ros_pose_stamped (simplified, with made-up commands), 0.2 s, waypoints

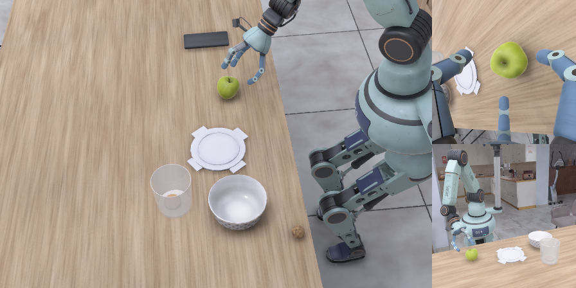R 415 -144 849, 62 31 -72, -65 -31 -69, 97, tips 0 -57 147, 49 28 147, -49 28 147. Camera 538 1136 2040, -2 -64 -77, -100 8 -4
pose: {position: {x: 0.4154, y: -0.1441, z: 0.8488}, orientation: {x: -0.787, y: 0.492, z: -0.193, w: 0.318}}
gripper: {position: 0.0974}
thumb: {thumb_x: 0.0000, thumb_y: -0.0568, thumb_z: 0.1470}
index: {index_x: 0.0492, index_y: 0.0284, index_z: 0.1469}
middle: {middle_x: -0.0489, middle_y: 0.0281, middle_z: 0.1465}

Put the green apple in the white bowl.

pose: {position: {x: 0.4229, y: -0.1389, z: 0.8357}, orientation: {x: -0.787, y: 0.492, z: -0.193, w: 0.317}}
gripper: {position: 0.0877}
thumb: {thumb_x: 0.0000, thumb_y: -0.0518, thumb_z: 0.1470}
index: {index_x: 0.0456, index_y: 0.0266, index_z: 0.1470}
middle: {middle_x: -0.0439, middle_y: 0.0251, middle_z: 0.1465}
